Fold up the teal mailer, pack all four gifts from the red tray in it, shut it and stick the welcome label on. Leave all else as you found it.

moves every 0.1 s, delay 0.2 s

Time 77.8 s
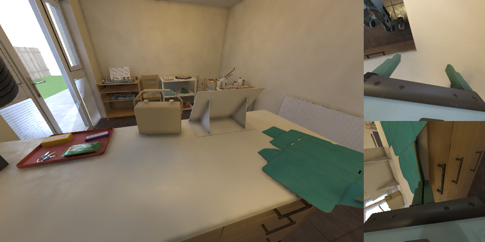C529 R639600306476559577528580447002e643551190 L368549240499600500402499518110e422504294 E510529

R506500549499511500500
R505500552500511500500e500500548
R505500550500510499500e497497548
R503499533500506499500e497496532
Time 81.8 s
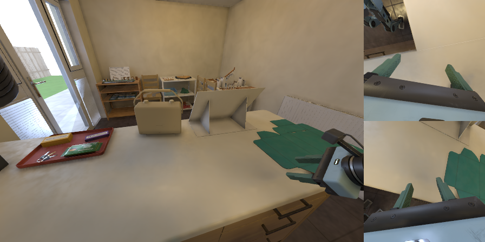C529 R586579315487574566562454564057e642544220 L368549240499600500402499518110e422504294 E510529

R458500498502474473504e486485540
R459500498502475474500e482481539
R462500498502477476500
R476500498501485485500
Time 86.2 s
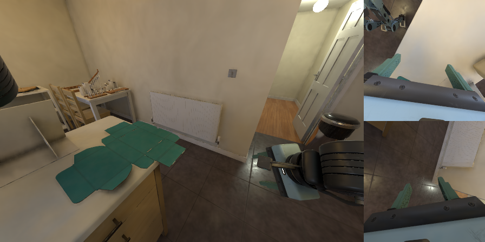C529 R562579314494577564493436576065e633535243 L368549240500600500402499518110e422504294 E510529

B567469499
B567469499
B567469499
B566469499
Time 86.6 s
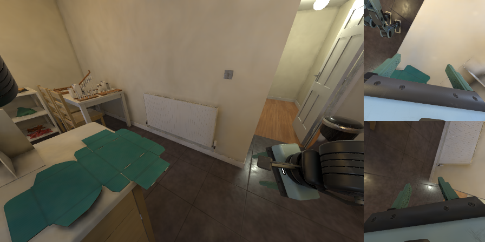C529 R562579314494577564493436576065e633535243 L368548240499600500402499518110e422504294 E510529

B565469499
B563471499
B562472499
B559473499
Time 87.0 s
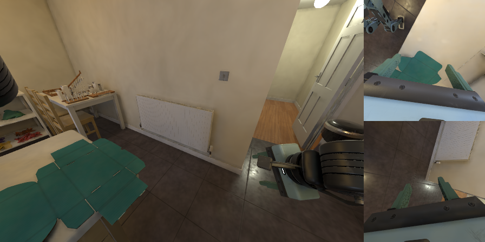C529 R562579314494577564493436576065e632535243 L368548240499600500402499518110e422504294 E510529

B555474499
B552475499
B547478499
B543480499
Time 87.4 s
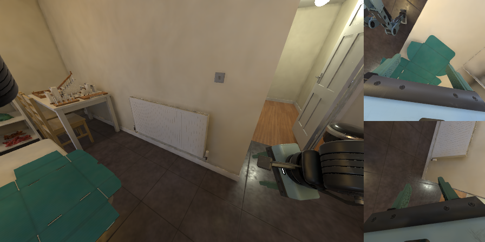C529 R562579314494577564493436576065e632535243 L368548240499600500402499518110e422504294 E510529

B539482499
B534484499
B528487499
B523489500
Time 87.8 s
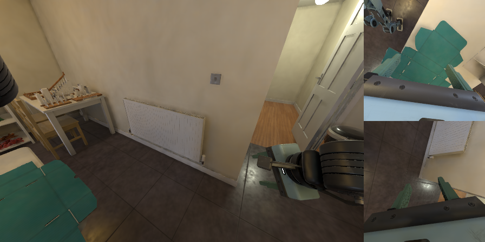C529 R562579314494577564493436576065e632535242 L368548240499600500402499518110e422504293 E510529

B517492500
B511495500
B506498500
B503498503
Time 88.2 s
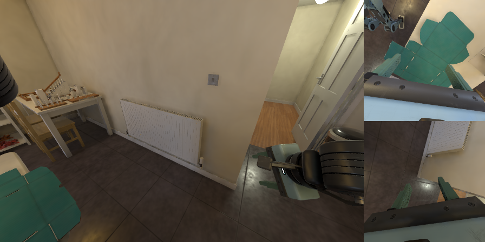C529 R562579314494577564493436576065e632535242 L368548240499600500402499518110e421504293 E510529

B505495511
B511491521
B517486531
B523481541
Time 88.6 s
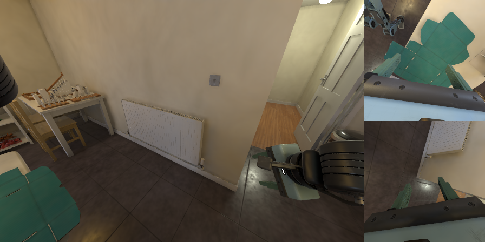C529 R562578314494577564493436576065e633535244 L368549240500600501402500518110e422504295 E510529

B528478550
B531475557
B535472563
B538470569
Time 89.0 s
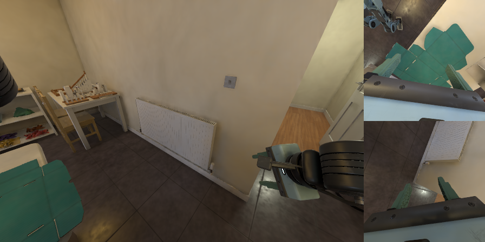C529 R562579314494577564493436576065e633535243 L368548240500600501402499518110e422504294 E510529

B542468575
B543467578
B545466581
B545467581
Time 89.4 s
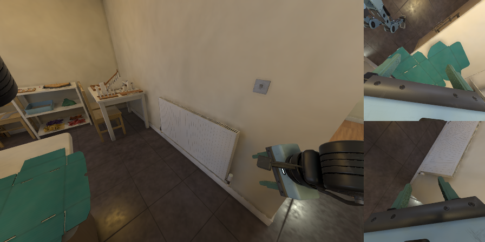C529 R562579314494577564493436576065e632535243 L368548240500600501402499518110e422504294 E510529

B546466582
B544467580
B542468576
B540469572
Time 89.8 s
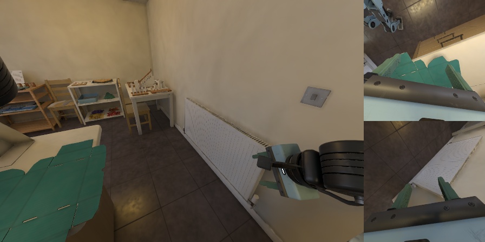C529 R562579314494577564493436576065e632535243 L368548240499600501402499518110e421504294 E510529

B537471567
B533474560
B529477553
B524481544
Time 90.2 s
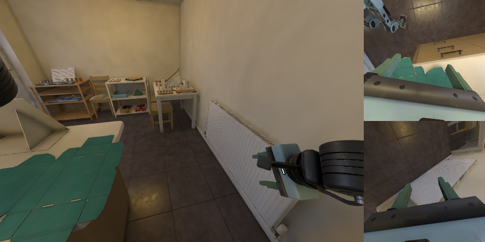C529 R561579314494577564493436576065e632535243 L368548240499600501402499518110e421504294 E510529

B518485535
B513489526
B508493516
hold
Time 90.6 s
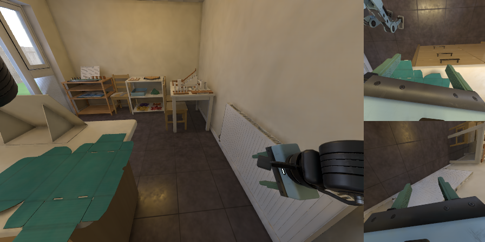C529 R562579314494577564493436577065e632535243 L368548240499600500402499518110e421504294 E510529

B502497506
B504493513
B508488524
B512484534
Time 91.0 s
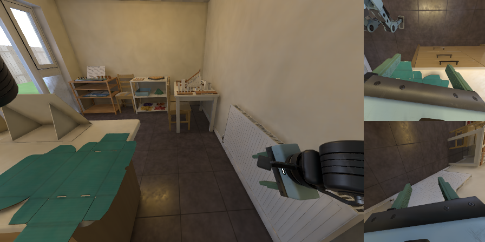C529 R562578314494577564493436576065e633535243 L368549240500600501402500518110e423504294 E510529

B515480543
B518476551
B521472558
B523470563
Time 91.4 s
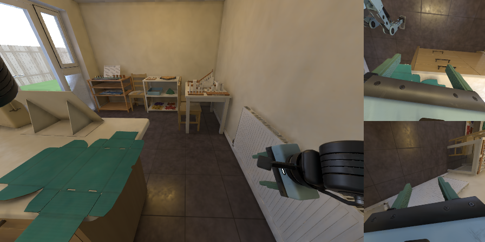C529 R562579314494577564493436576065e633535243 L368549240500600500402500518110e422504294 E510529

B525468569
B526466573
B527464577
B528464578
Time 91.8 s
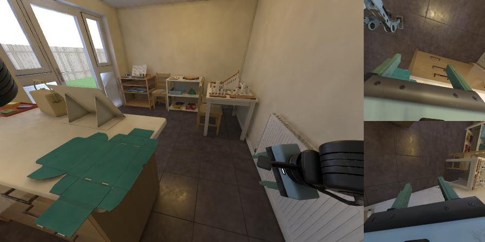C529 R562579314494577564493436576065e633535243 L368548240500600501402499518110e422504294 E510529

B528464578
B528465576
B527466575
B526467573
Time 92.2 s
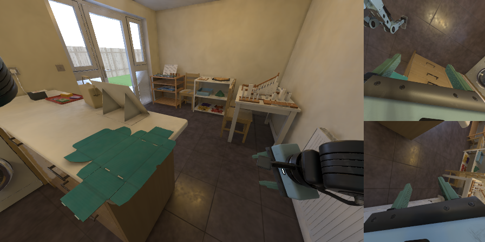C529 R562579314494577564493436576065e632535243 L368548240499600501402499518110e421504294 E510529

B524469568
B522471562
B519474555
B516478547
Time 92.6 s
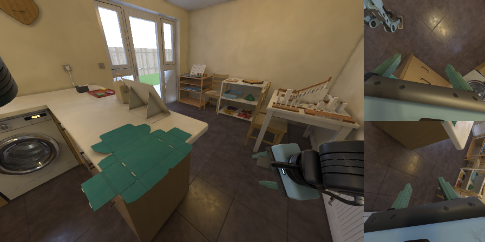C529 R562579314494577564493436576065e632535243 L368548240499600501402499518110e421504294 E510529

B513482539
B510486530
B507490521
B504494511
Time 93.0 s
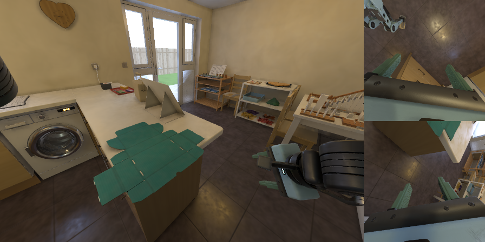C529 R562579314494577564493436576065e632535243 L368548240499600501402499518110e422504294 E510529

B502497506
B502495509
B504490520
B507483532
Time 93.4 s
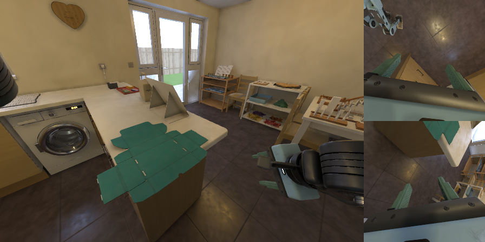C529 R562579314494577564493436576065e633535243 L368549240500600500402499518110e422504294 E510529

B510478542
B512473550
B514470557
B516467564
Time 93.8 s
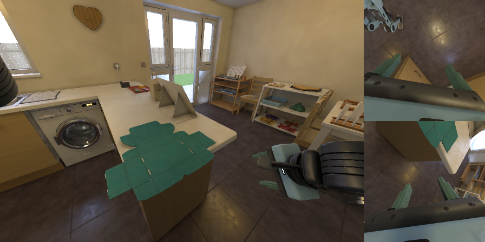C529 R562579314494577564493436576065e633535243 L368548240499600500402499518110e422504294 E510529

B517466567
B518465569
B518465569
B517466567
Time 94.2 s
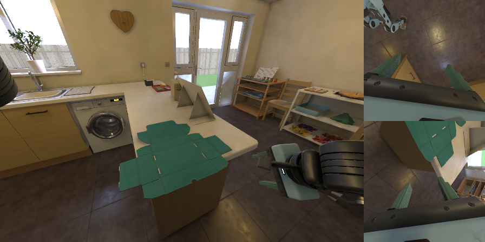C529 R562579314494577564493436576065e632535243 L368548240500600501402499518110e422504294 E510529

B515468563
B514470558
B512474551
B510478543
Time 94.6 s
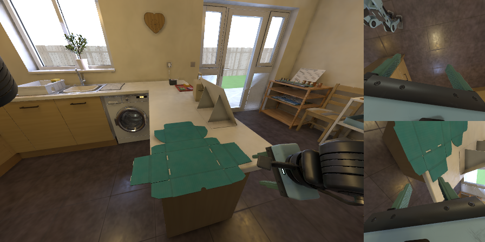C529 R562579314494577564493436576065e632535243 L368548240499600501402499518110e422504294 E510529

B508483533
B506488523
B503494512
hold
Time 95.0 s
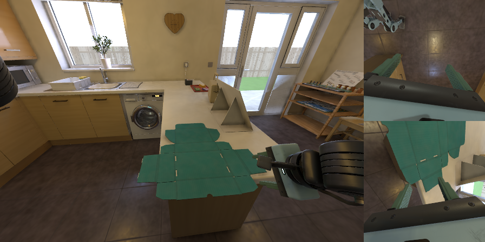C529 R562579314494577564493436576065e632535243 L368548240499600501402499518110e421504294 E510529

hold
hold
hold
hold
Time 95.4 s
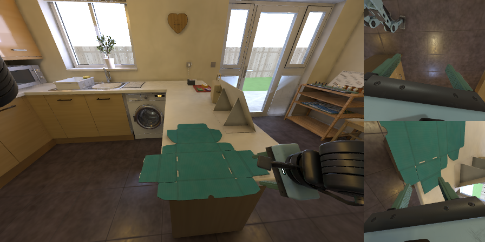C529 R562579314494577564493436576065e633535243 L368549240499600500402499518110e422504294 E510529

hold
hold
hold
L501500499500499500500
L502499497499498500500
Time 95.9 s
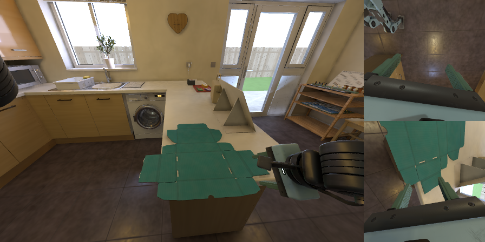C529 R562579314494577564493436576065e633535243 L368548240499600500402499518110e422504294 E510529

L504497493497496499500
L506496490496493499500
L508494488495491499500
L511493485494489499500e492511505
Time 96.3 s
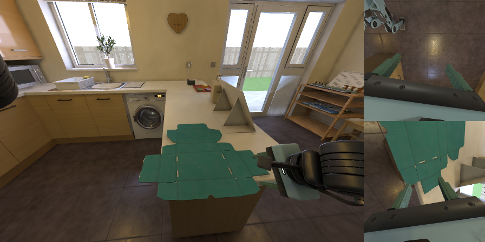C529 R562579314494577564493436576065e633535243 L370547237500600497401501512110e421505294 E510529

L513491483492486499500e489515506
L516489482491484499500e490515506
L520486482491482499500e489515505
L524484482490479499500e487517505
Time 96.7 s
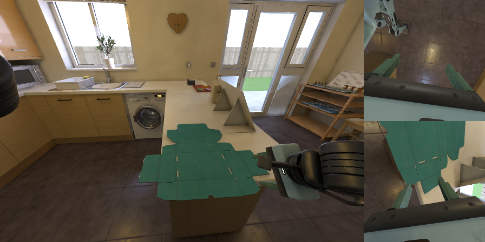C529 R562579314494577564493436576065e633535243 L375543230503599486400502492110e417511297 E510529

L527483483489477500500e486520506
L531481486488475501500e485521505
L534480491487473502500e486523505
L537480495486471503500e485525504
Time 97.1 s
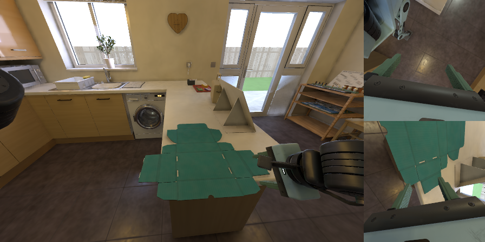C529 R562578314494577564493436576065e633535243 L387536222509596473409497459110e412518299 E510529

L541480500486469505500e483527503
L544481507486467507500e481528501
L546484514486466508500e481527499
L548488521487465509500e483526498
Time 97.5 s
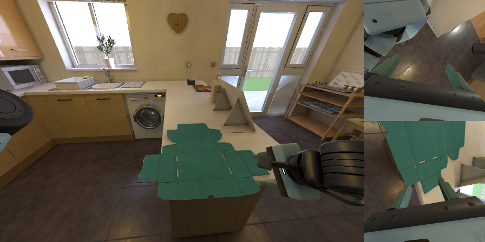C529 R562578314494577564493436576065e633535243 L404527222517590460437479425110e405529300 E510529

L551492528487465510500e484527498
L552496534488466509500e486523496
L552501539491468508500
L551505541494471506500
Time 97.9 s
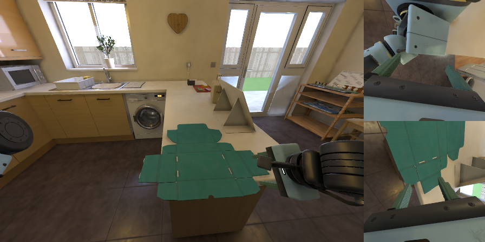C529 R562579314494577564493436576065e633535243 L426523233526585454485457411110e398541299 E510529

L548508542497475503500
L547509543500478501500e503509502
L545509543502480499500e505505502
L544510543505482498500e508504504
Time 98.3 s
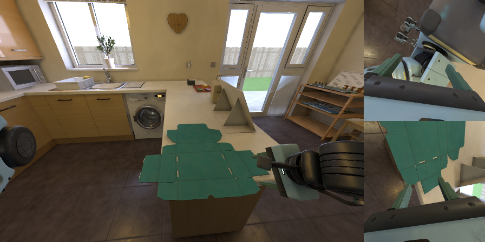C529 R562579314494577564493436576065e633535243 L447527251536584461522451415110e399546300 E510529

L543510543507484498500e512503506
L543510543508485498500e514501506
L542510543509486498500e514500506
L540511543510486498500e515501506
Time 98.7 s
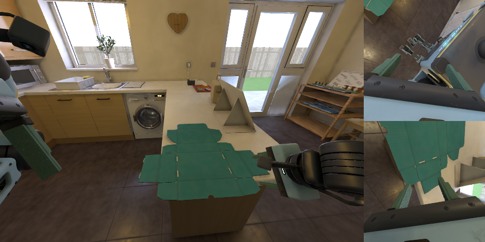C529 R562579314494577564493436576065e633535243 L465531269545586477542457420110e403548302 E510529

L539512544511486498500e513500505
L539512543511487499500e513499505
L541515544511489499500e515499505
L543518544510490499500e513498504
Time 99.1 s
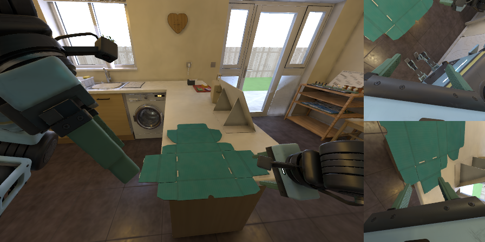C529 R562579314494577564493436576065e633535243 L482537288548588499557467425110e409548305 E510529

L541521542509491499500e510497503
L538522537508494499500e507495502
L535524534507496499500e506496502
L531525531506497498500e505496501
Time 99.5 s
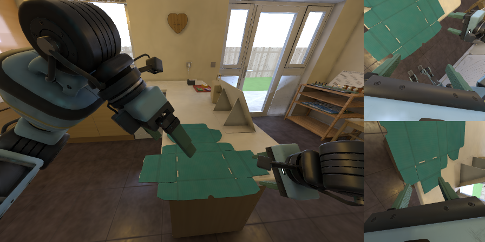C529 R562579314494577564493436576065e633535243 L499546305547587515567476429110e414547306 E510529

L527526529506498498500e502496500
L523526529506499498500e503496500
L519526528505499499500e501495500
L516527527505500499500e501496500
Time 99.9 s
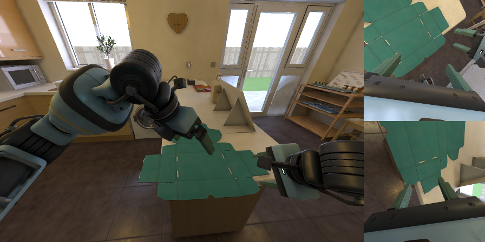C529 R562579314494577564493436576065e633535243 L511558318547585524569481431110e416546306 E510529

L513524526506500500500e501496500
L509525525507500500500e501497500
L507523524507501500500e500497500
L504522522506501501500e500498500
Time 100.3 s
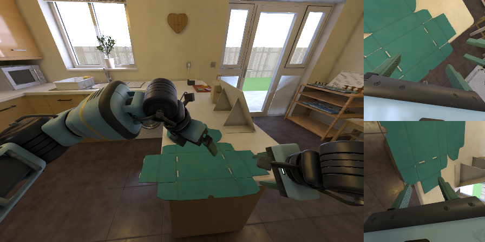C529 R562579314494577564493436576065e633535243 L516569329547583531570487430110e416544306 E510529

L502520520505500501500e501497500
L501518518505500501500e501498500
L499517516505501501500e501499500
L499514514504501501500e500499500
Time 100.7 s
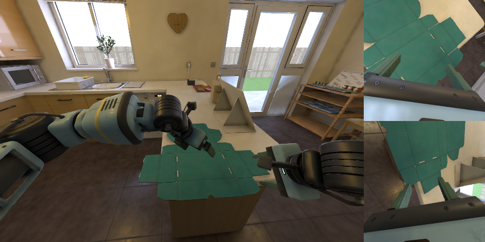C529 R562578314494577564493436576065e633535243 L518578338546581538570494429110e416543306 E510529

L498512511503501501500e500499500
L498510509503501501500e501499500
L498507508e498497499
L499506505501500500500
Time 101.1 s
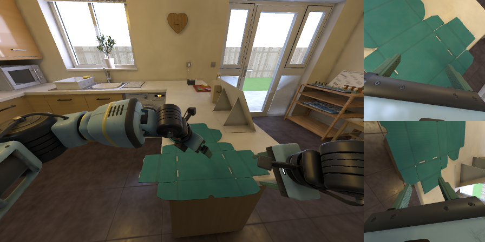C529 R562578314494577564493436576065e633535243 L517584343545579541569499428110e416542306 E510529

L499503503501500501500
hold
hold
hold
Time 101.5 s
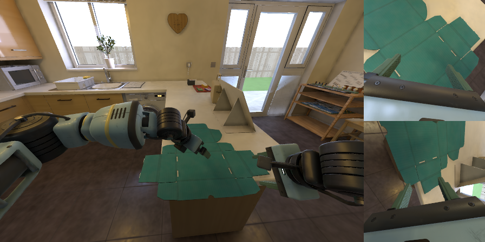C529 R562579314494577564493436576065e633535243 L516586345544579542569500427110e416542306 E510529

R490513497 L504521500500500499497
R480527493500501500500 L507541501500500499495
R476534492 L507547501
R476532493500501500500 L505539502e507519502
R477531492500501500500e483513525 L502531500e504514501
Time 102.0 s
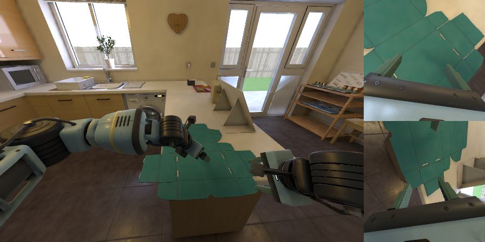C529 R556586313495577564493436576065e629539250 L518596345545579542569500427105e418550307 E510529

R478530492500501500500e483513524 L501523499e502511500
R486518495 L500511500
R495507498
hold
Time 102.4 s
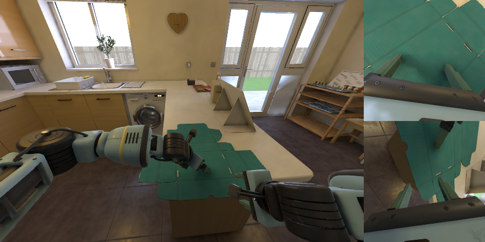C529 R547599310496577564494436576065e623544259 L520607346546578543569499427105e419554307 E510529

hold
hold
hold
R501500502
hold
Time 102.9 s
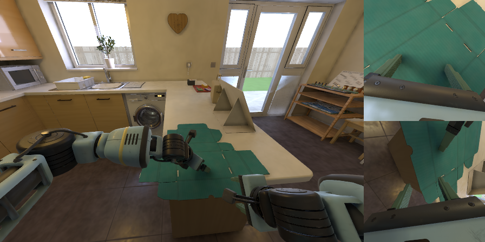C529 R546599309496577564494436576065e623544259 L520607346546578543569499427105e419554307 E510529

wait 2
L499509500
L499512500
L499514500
L499515500
hold
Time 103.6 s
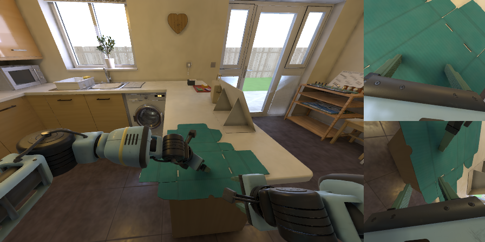C529 R546599310496577564494436576065e623544259 L520607346547577543569499427105e419555308 E510529

hold
R502512511500501500500 L499516500
R503522521
R502526523
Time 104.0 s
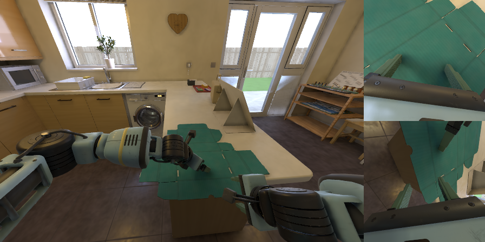C529 R547601311496576564495436576065e623545260 L520607346547577543569499427105e419555308 E510529

R500520521500500500492
R499502516499500500500
R500484511496500500468e498484502
R500476510492500500500e495476503
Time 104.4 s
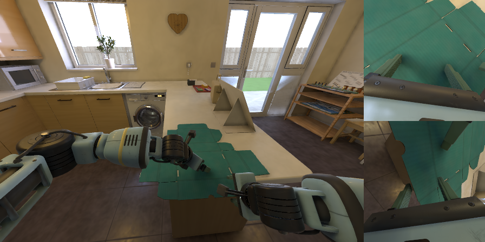C529 R547608319497577563495436577057e620549262 L520607346547577543569499427105e419555307 E510529

R500476512489500500472e495476503 L500516499499500503500
R500484511488497504500
R500492509489495508500 L500517499
R501496505494496507500
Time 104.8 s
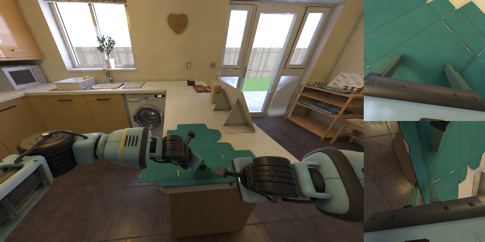C529 R547600322494586551494448585016e620541263 L520607347547576544569499428105e419555308 E510529

hold
hold
R501499503500500501484
hold
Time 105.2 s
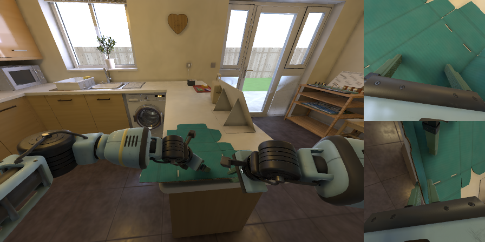C529 R547599323487588546494453588016e621542261 L520607347547576544569499428105e419555308 E510529

R501500502
hold
R501501501
hold
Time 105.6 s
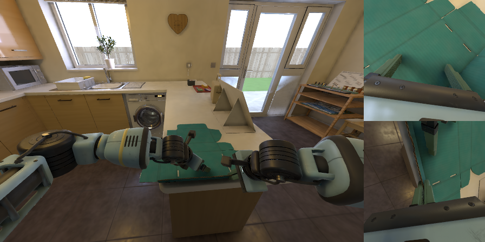C529 R547599323486587547494452588002e621542261 L520607347547576544569499428105e419555308 E510529

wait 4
R501502501
hold
hold
L498498500
L494480503497499503492
L483467512494496496500
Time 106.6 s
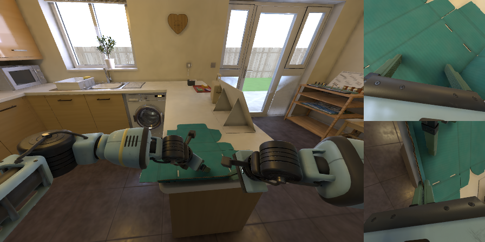C529 R547599323486587547494452587002e621542261 L519607346546578543569499428105e419555307 E510529

R500499500498501500500 L471467520488493490486
R498483497495501499500 L462473526484490486500
R497465493492501499500 L458474529483489485492
R496460488494501499500 L457476529483489485500
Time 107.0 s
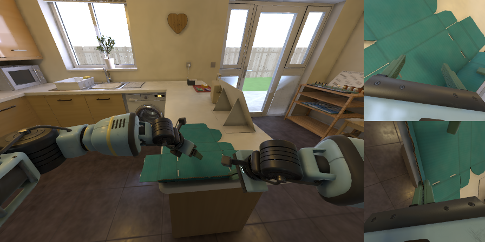C529 R547596323487588545495454589002e621540261 L508594353552578536574479437088e408551304 E510529

R495466485497501500500 L458475530483489484491
R495474484499501500500e499481495 L458475530482489484500
R495478483499501500500 L459477529482489485491
R494477482499502500500 L461481526483489485500
